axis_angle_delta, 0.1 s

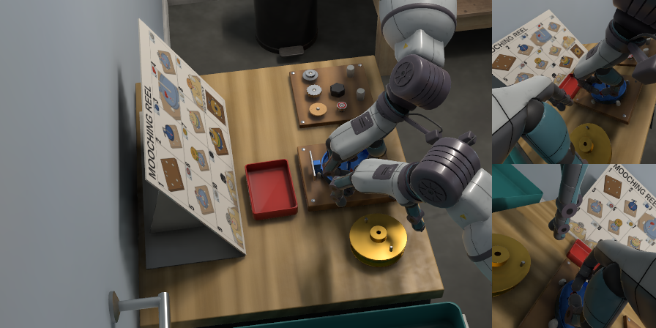R 593 393 44, 8 -5 -100, 87 49 5, 0, tips 24 41 134, 27 67 136, 9 56 78. L 511 511 114, -3 -12 -99, -97 24 0, 119, tips 21 14 152, 30 -129 154, 6 -130 154. Camera 399 1415 1311, 24 -60 -76, -95 -30 -6

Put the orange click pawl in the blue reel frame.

right position: 0.0 0.1 -0.6; rotation: -0.06 0.01 -1.00 1.0; thumb: 0.1 0.6 -0.3; index: 0.1 -0.6 -0.2; middle: 0.0 0.0 0.0
left position: 0.0 0.0 0.0; rotation: -0.40 0.87 -0.30 0.1; thumb: 0.0 0.0 0.0; index: 0.0 0.0 0.0; middle: 0.0 0.0 0.0
